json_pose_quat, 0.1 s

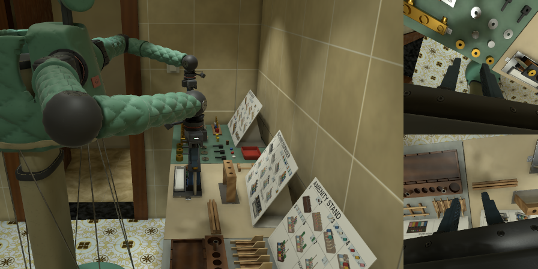R 540 -323 312, 0 0 -100, -14 99 0, 37. L 537 508 311, 0 0 -100, 28 -96 0, 35. Base. Camera 516 -1446 835, 4 93 -35, 100 -4 1
{"right": {"position": [0.540, -0.323, 0.312], "rotation": [0.000, -0.072, 0.997, 0.000], "gripper": 0.037}, "left": {"position": [0.537, 0.508, 0.311], "rotation": [0.002, -0.990, -0.142, 0.000], "gripper": 0.035}, "base": [0.000, 0.000, 0.000]}

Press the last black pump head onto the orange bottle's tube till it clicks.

{"done": true}
